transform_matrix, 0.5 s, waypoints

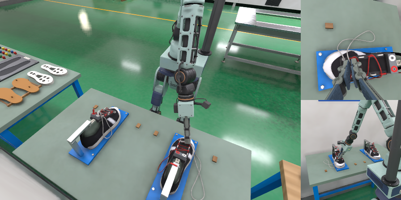R 506 212 114, 39 32 -87, 89 13 44, 5. Base. Camera 892 206 698, -64 -30 -71, -44 90 2
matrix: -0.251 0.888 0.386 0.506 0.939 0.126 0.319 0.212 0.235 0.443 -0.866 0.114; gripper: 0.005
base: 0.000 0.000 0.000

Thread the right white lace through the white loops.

matrix: -0.082 0.895 0.439 0.513 0.979 -0.010 0.202 0.195 0.185 0.446 -0.875 0.109; gripper: 0.000
